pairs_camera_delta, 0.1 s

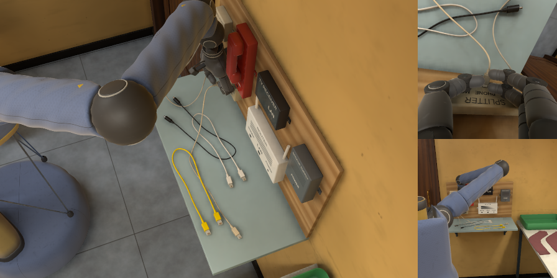R 33 -180 1480, 11 39 92, -48 -78 39, 5, tips 0 -16 159, 15 11 159, -15 12 161. Base. Camera 1238, 0 -53 -85

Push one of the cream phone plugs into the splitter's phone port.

position x=+2 y=-2 z=-2 rotation rx=+0.1 ry=-0.5 rz=+0.0 grip=-3 thumb thumb_x=+0 thumb_y=+1 thumb_z=-1 index index_x=+0 index_y=+0 index_z=+0 middle middle_x=+0 middle_y=-2 middle_z=-1 | base forward=+0 left=+0 turn_left=+0.0
